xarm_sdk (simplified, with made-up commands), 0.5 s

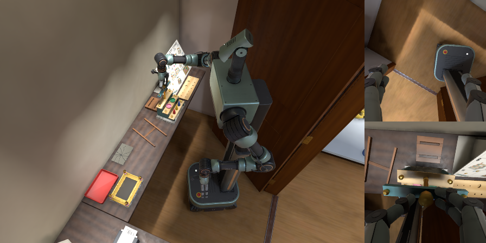R 401 -399 276, -3 2 -100, -35 -94 -1, 34, tips 0 -26 146, 12 25 147, -12 25 147. L 187 281 73, 0 9 -100, 3 -100 -9, 126, tips 0 75 145, 12 -74 147, -12 -74 147. Base. Camera 370 817 1513, -5 -58 -81, -100 7 1
right.set_servo_cartesian([401.3, -399.3, 276.5, -179.5, 1.9, -20.4])
right.set_gripper_position(231)
right.move_thumb(0.0, -26.4, 145.6)
right.move_index(11.5, 24.9, 146.7)
right.move_middle(-11.5, 25.2, 146.8)
left.set_servo_cartesian([187.1, 281.3, 72.9, -174.7, -0.1, 1.5])
left.set_gripper_position(850)
left.move_thumb(0.0, 75.1, 145.4)
left.move_index(11.5, -74.1, 146.5)
left.move_middle(-11.5, -74.1, 146.5)
base.move(0.0, 0.0, 0.0)

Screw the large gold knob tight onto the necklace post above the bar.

right.set_servo_cartesian([403.2, -386.7, 322.3, -180.0, -5.3, -20.4])
right.set_gripper_position(235)
right.move_thumb(0.0, -26.2, 145.5)
right.move_index(11.5, 24.8, 146.8)
right.move_middle(-11.5, 25.3, 146.8)
left.set_servo_cartesian([187.0, 281.4, 72.8, -174.7, -0.1, 1.5])
base.move(0.2, 0.0, 0.0)
